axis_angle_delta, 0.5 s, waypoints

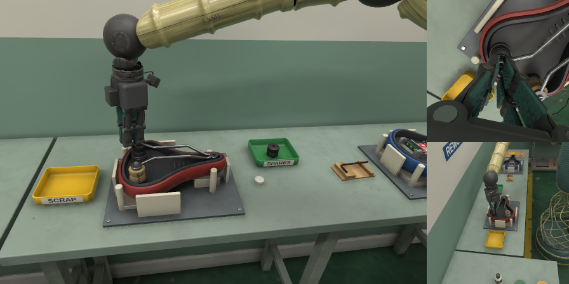R 696 378 122, -3 6 -100, -95 -32 1, 9. Camera 87 383 511, 78 -27 -56, -30 -95 5

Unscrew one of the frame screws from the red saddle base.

position: -1.0 -0.9 -0.4; rotation: 0.02 0.00 1.00 51.1; gripper: 0.0
